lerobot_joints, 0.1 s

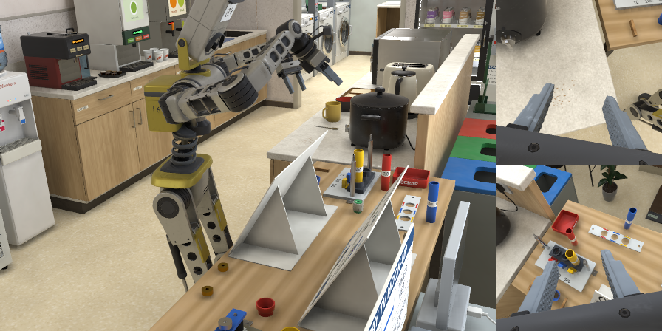R joints 109 35 -73 100 -99 81 42, 516 -68 427, 62 31 -72, 44 -90 0, 53. L joints 108 113 -91 100 -70 85 -47, 312 522 246, 43 -32 -84, -59 -81 0, 61. Torso joints 465. Base. Camera 652 -1721 804, -23 90 -37, 97 23 -4
{"right_j1.pos": 108.7, "right_j2.pos": 34.7, "right_j3.pos": -72.9, "right_j4.pos": 100.2, "right_j5.pos": -98.6, "right_j6.pos": 81.1, "right_j7.pos": 42.0, "right_grip.pos": 48, "left_j1.pos": 108.4, "left_j2.pos": 112.8, "left_j3.pos": -90.7, "left_j4.pos": 99.8, "left_j5.pos": -69.9, "left_j6.pos": 85.3, "left_j7.pos": -47.2, "left_grip.pos": 55, "t1.pos": 465.2, "forward.pos": 0.0, "left.pos": 0.0, "turn_left.pos": 0.0}

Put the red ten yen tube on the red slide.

{"right_j1.pos": 108.8, "right_j2.pos": 34.9, "right_j3.pos": -72.8, "right_j4.pos": 100.6, "right_j5.pos": -98.5, "right_j6.pos": 81.3, "right_j7.pos": 42.3, "right_grip.pos": 48, "left_j1.pos": 108.4, "left_j2.pos": 113.1, "left_j3.pos": -90.5, "left_j4.pos": 100.1, "left_j5.pos": -69.9, "left_j6.pos": 85.4, "left_j7.pos": -47.2, "left_grip.pos": 55, "t1.pos": 465.2, "forward.pos": -11.2, "left.pos": 0.1, "turn_left.pos": -2.4}
